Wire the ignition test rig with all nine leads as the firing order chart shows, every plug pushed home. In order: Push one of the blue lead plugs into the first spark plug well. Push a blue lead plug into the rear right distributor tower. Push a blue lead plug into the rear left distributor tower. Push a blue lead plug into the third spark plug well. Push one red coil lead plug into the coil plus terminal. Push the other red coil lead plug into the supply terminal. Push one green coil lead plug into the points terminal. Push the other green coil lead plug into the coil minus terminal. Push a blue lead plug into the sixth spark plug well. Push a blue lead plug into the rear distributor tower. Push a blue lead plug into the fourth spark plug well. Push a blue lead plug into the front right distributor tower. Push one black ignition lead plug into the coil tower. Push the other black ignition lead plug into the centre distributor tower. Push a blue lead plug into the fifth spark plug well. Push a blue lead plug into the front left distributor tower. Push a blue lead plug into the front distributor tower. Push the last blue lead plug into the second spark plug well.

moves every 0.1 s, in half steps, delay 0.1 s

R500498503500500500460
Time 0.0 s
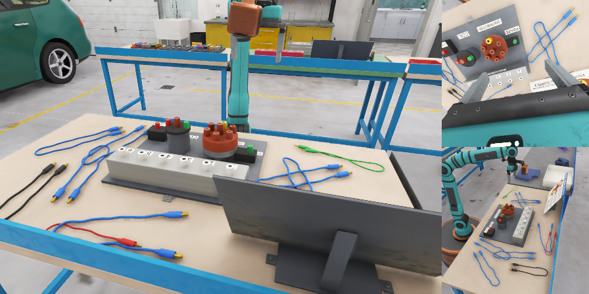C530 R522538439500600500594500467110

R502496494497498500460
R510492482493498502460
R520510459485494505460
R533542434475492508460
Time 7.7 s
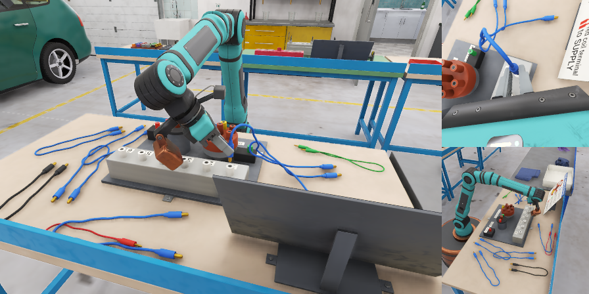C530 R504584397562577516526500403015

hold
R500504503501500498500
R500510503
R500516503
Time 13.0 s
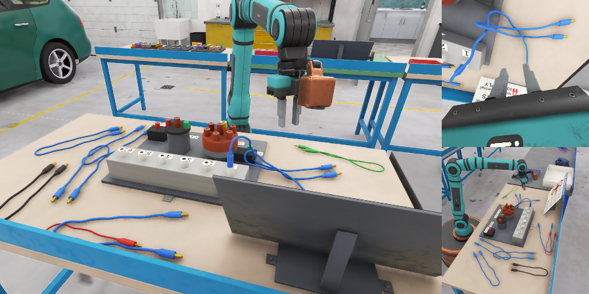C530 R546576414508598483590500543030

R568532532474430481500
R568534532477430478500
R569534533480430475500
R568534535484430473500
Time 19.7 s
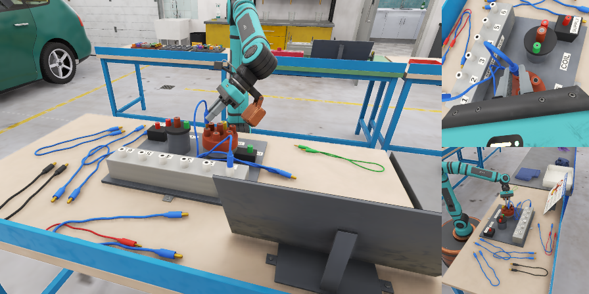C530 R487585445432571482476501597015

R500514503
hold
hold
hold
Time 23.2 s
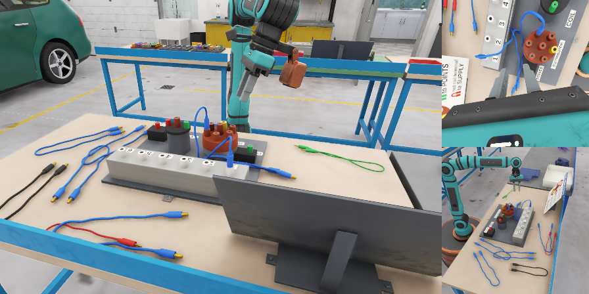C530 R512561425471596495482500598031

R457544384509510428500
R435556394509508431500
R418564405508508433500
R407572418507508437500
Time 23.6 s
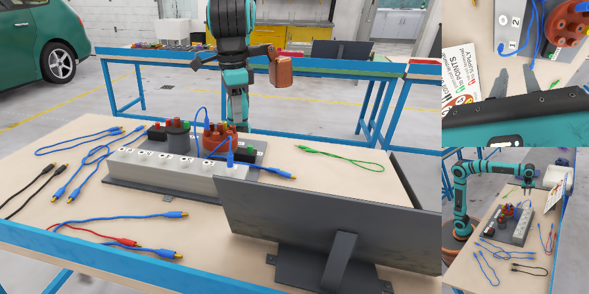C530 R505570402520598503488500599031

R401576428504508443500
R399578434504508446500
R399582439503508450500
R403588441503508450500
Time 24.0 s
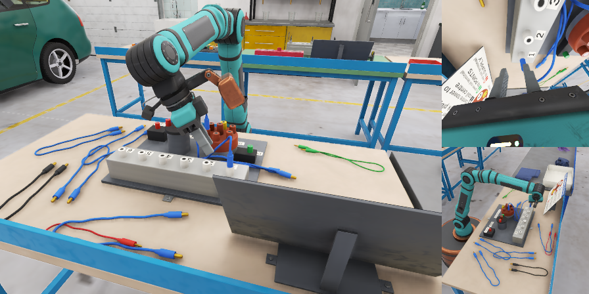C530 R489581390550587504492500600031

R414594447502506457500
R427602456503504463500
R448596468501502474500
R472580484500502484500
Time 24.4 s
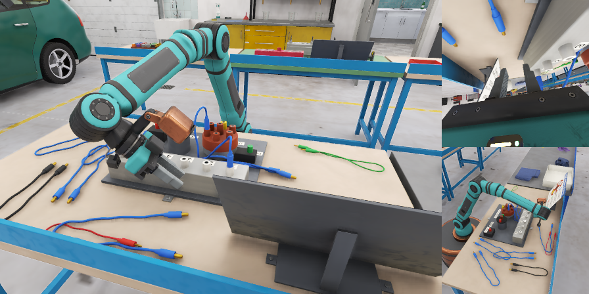C530 R473598380572569503496500600031

R491552495
R500526500
hold
hold
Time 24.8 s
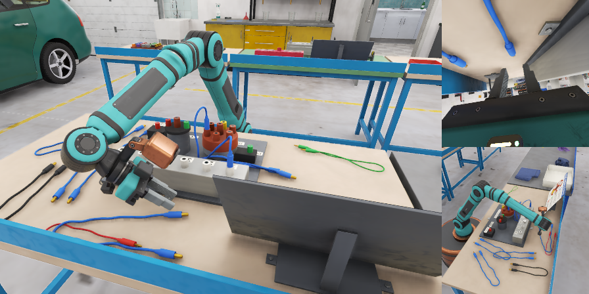C530 R469610378577564502497500600031

hold
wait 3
R504496501
hold
hold
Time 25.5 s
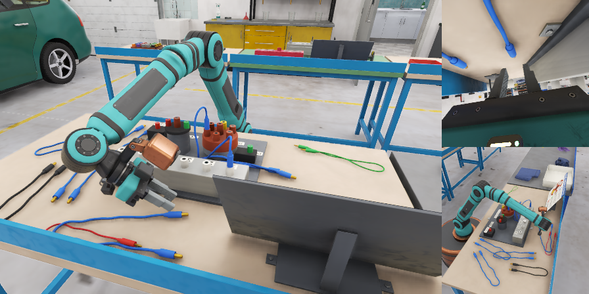C530 R470610377577564502497500600031

hold
hold
R502518501
R502540501
R502554501
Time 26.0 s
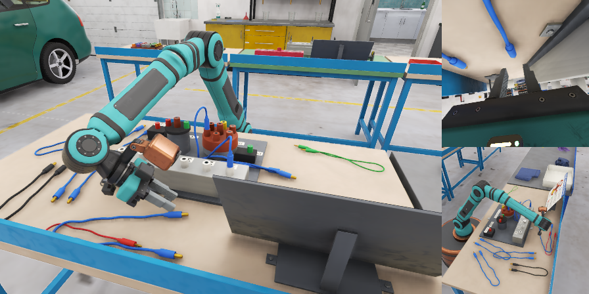C530 R470612377576564502497500600031

R502550501498500499500
R502530501
hold
hold
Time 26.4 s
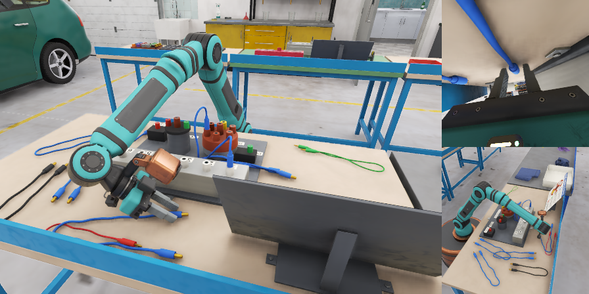C530 R470620377577564502497500600031

R502498501500500500470
hold
hold
hold
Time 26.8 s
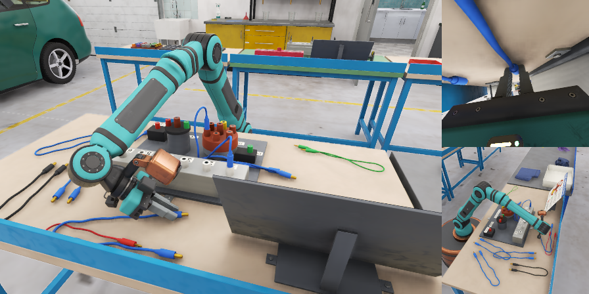C530 R470620377577564502497500600014

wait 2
R499478504502500501500
R497454510500498503500
R488418529499492510500
R477398551497486519500
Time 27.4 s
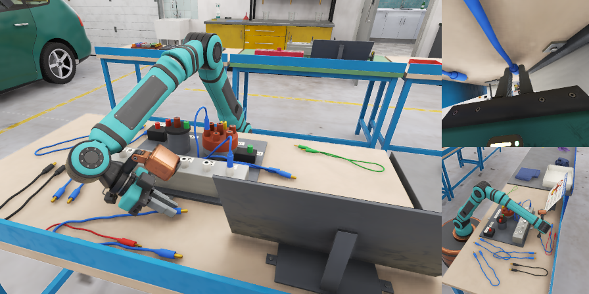C530 R469616378576564503496500600014

R464384575498478527500
R454384590495472533500
R449386602494470537500
R446390609493468539500
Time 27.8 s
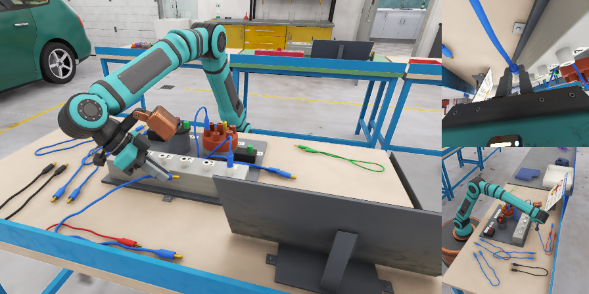C530 R463596391564576510483501599014

R446390612490468539500
R444392611487466539500
R444394611486466541500
R446394612485466539500
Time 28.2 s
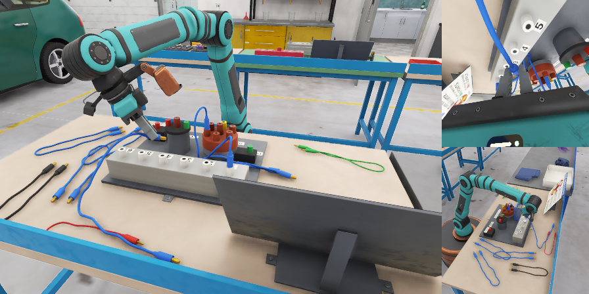C530 R453578410542589515464501593014

R462396612479462543500
R481398608475458544500
R518412595470456548500
R551426578465454547500
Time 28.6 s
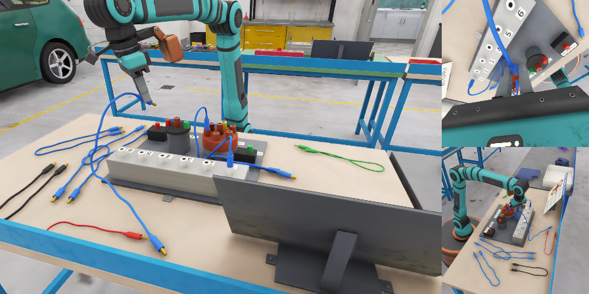C530 R447558432511599507440501580014

R591450557459454544500
R619468539458454540500
R641484523456454536500
R651496511454456532500
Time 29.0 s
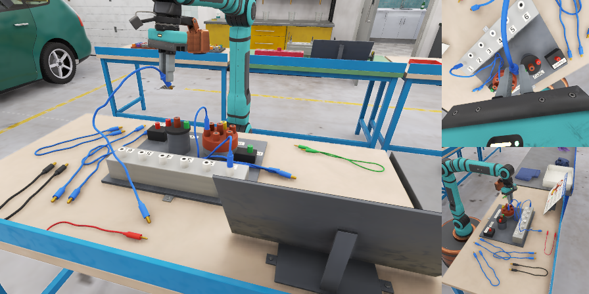C530 R466551439486597482420500560015

R656510505454456526500
R655526504455458522500
R641554505456460517500
R621584504461466511500
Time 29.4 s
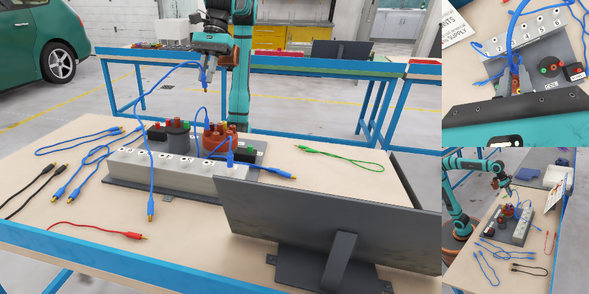C530 R493555440479585452408499538015

R590610503471474506500
R557622501483484504500
R527610502
R511584502
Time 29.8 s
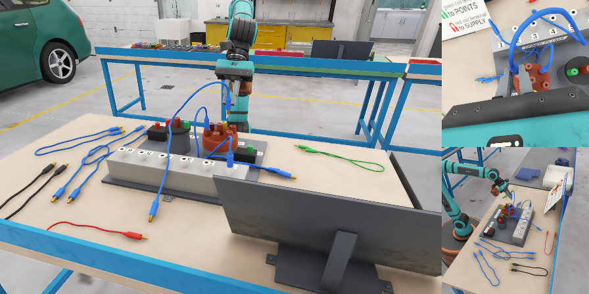C530 R504573440482577439404500527015

R503546503
hold
hold
hold
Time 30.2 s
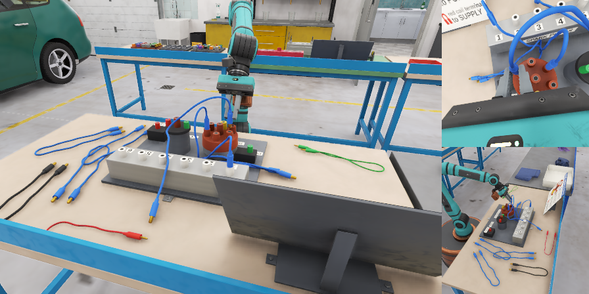C530 R505582440483577439404500527015

hold
hold
R499498502
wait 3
R500504503497500500500
R500510503
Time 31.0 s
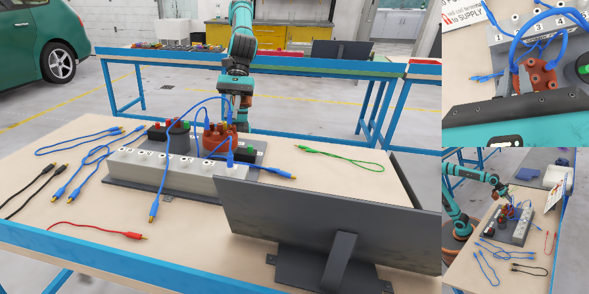C530 R505582440483577439404500527015

R500514503
R500516503
R500518503
R500518503
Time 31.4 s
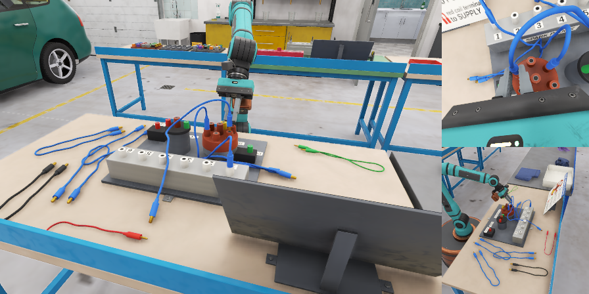C530 R505585440483577438404500527015

R500512503
hold
hold
R500516500
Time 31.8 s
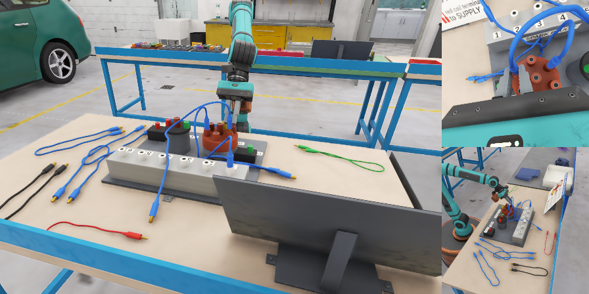C530 R505586440483576438404500527015

R500528500504500498500
R500540500507500498500
R500540500
R500542500
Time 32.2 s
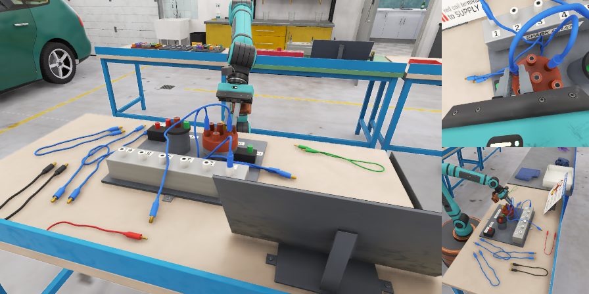C530 R505588440483576437404501527015

R500538500
R500518500507500498500
R499506502506500500500
R500500503504500498500
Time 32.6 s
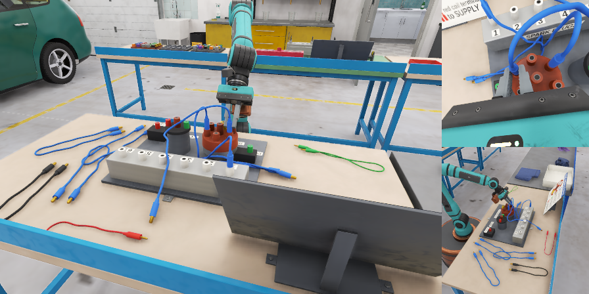C530 R505589440483576437404500526014

R500494503503500500500
hold
hold
R500494503
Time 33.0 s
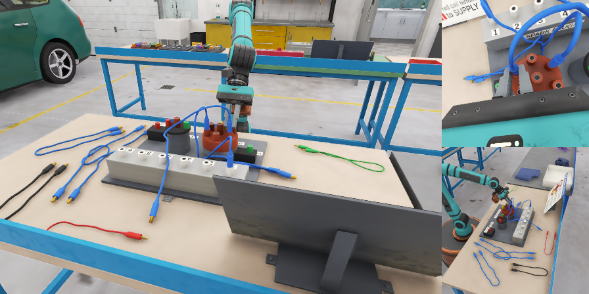C530 R505589440483577438404500526014

hold
hold
R500494503500500500510
R500494503500500500508
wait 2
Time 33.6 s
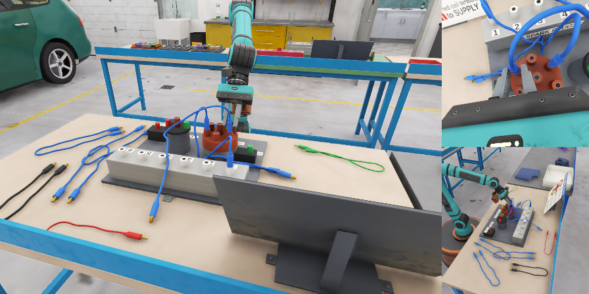C530 R505589440483577438404500526022

R502490510
R506472524
R512444544
R518414565
R520390578504500498500
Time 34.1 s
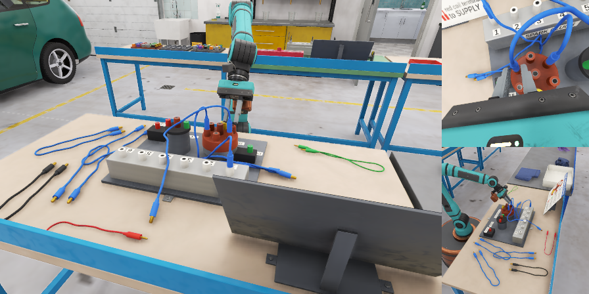C530 R506585444483577438404500526022

R522370585508500497500
R515368566518506494508
R504374535529516491500
R488400495537534487500
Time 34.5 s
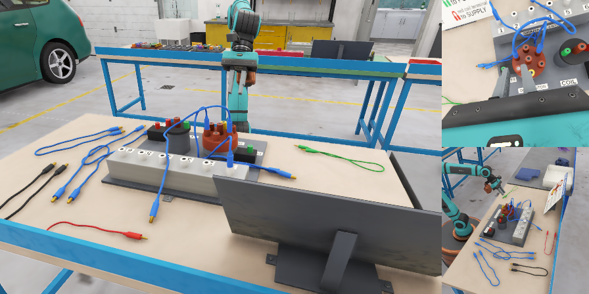C530 R509564457484580442404501527028

R476434466537550484500
R468464449533564483500
R465484443528570482500
R463492442524574481500
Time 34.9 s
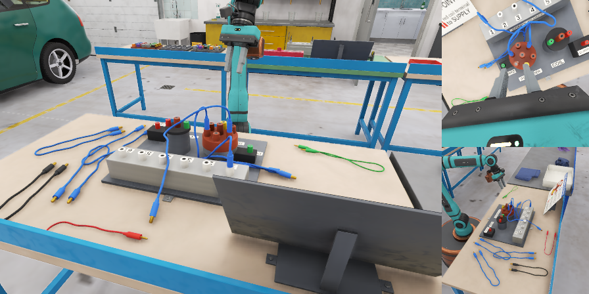C530 R505549453479592468417501556030

R462496443520574480500
R460498445517572480500
R460498445514572478500
R462500443512572476500
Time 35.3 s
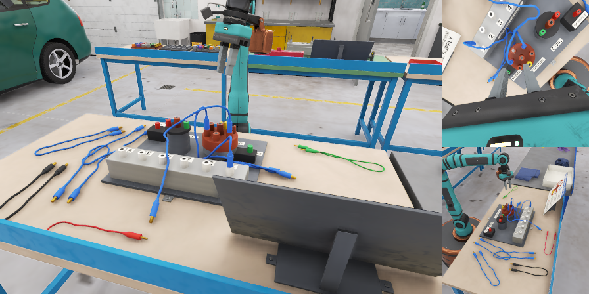C530 R499549443482598489450500587030

R462500443508572475500
R460500442505572475500
R460500442502572476500
R459498441503574479500
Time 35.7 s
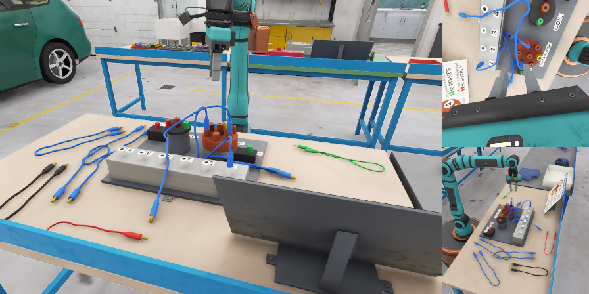C530 R492549432495600500493500600030

R459500441501574480500
R457500439503574481500
R456500441503574481500
R456500441504574483500
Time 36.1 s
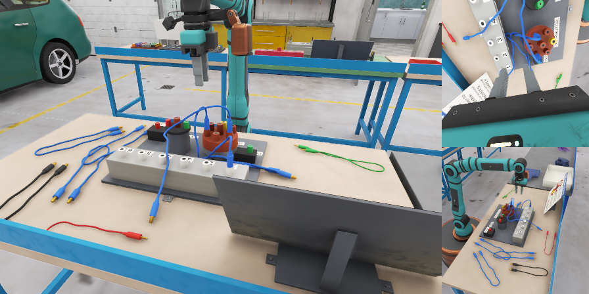C530 R485549422507600501533497594030

R456500441505574485500
R457500439507574485500
R454500440509574484500
R454500440510574482500
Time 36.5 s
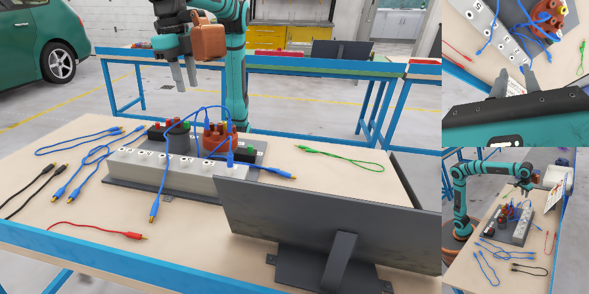C530 R477549411517599499571489570030

R453500441510574482500
R456500441510574479500
R456502441508574478500
R456502441507572477500
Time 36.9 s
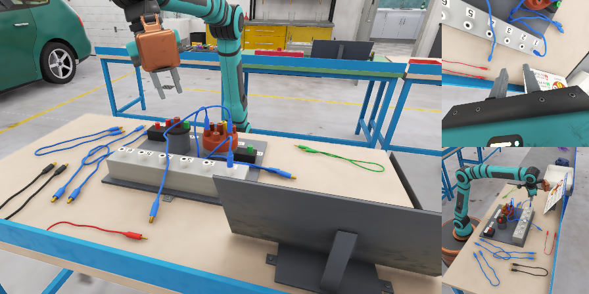C530 R468550399528596494593474525030

R456500444505572475500
R456506444502572476500
R456514444498572475500
R458534445494572476500
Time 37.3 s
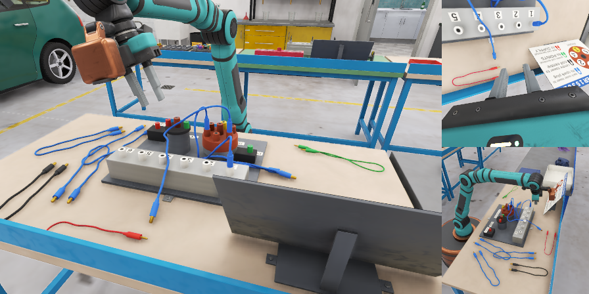C530 R460551390537592485591461487030

R459556446491572477500
R465590452491566479500
R473622458490554484500
R484648473494538489500
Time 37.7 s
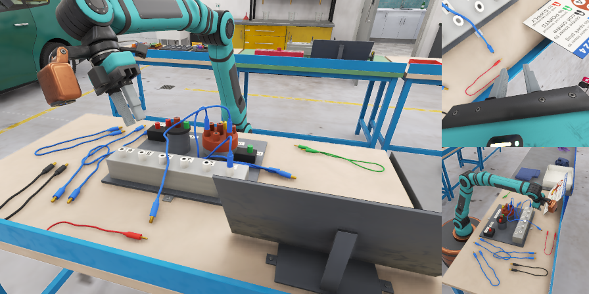C530 R453560380539585465571448452030

R494660489495522496500
R501660498498510499500
R506654502
R506634502
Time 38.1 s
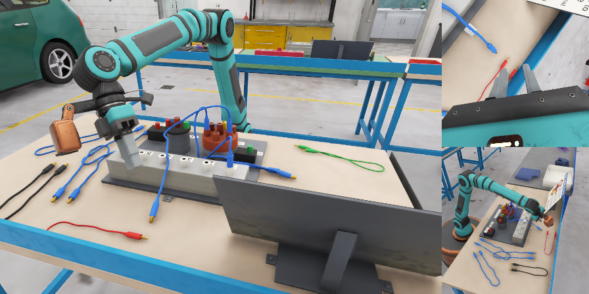C530 R451590376536582455558443442030

R506604505
R505564504
R502530504
hold
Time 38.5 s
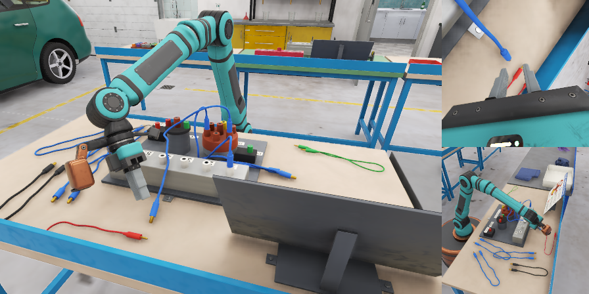C530 R451608376536582455558443442030

hold
hold
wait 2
R513516503
R523532507499500502500
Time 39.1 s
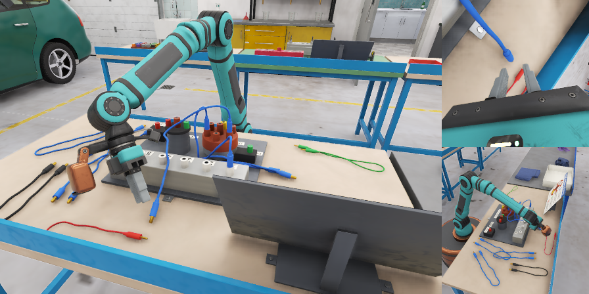C530 R451609376536582455558443442030

R531544510
R529540509
R519526506
R510512503
